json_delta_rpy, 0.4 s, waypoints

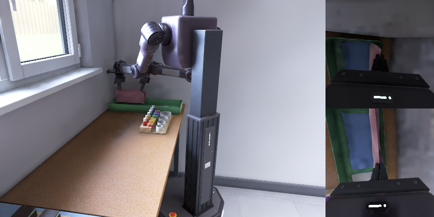R 569 -5 142, 34 4 -94, 67 -71 21, 2. L 706 123 142, 36 -13 -93, 64 -69 34, 2. Base. Camera -977 951 606, 75 -57 -33, -60 -80 1

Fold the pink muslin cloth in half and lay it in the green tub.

{"right": {"position": {"x": -0.3, "y": -0.2, "z": 0.1}, "rotation": {"roll": 0.0, "pitch": 0.1, "yaw": 0.0}, "grip": 0.03}, "left": {"position": {"x": 0.1, "y": 0.2, "z": -0.1}, "rotation": {"roll": 0.1, "pitch": -0.1, "yaw": 0.0}, "grip": 0.03}, "base": {"forward": -0.1, "left": 0.2, "turn_left": 0.0}}
